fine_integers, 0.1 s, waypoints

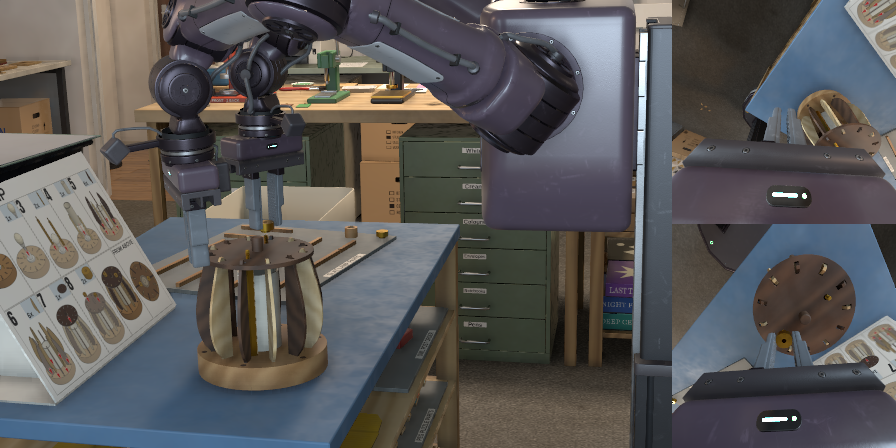R 454 -25 207, 0 0 -100, 60 80 0, 23. L 464 211 220, -2 -6 -100, 54 -84 4, 8. Base. Camera -27 1445 574, 24 -94 -24, -97 -24 -4
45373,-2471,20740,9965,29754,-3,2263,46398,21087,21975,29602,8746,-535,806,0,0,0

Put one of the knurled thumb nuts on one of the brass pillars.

45342,-2505,19808,9985,29738,17,1683,46403,21077,21975,29605,8749,-539,903,8,26,0
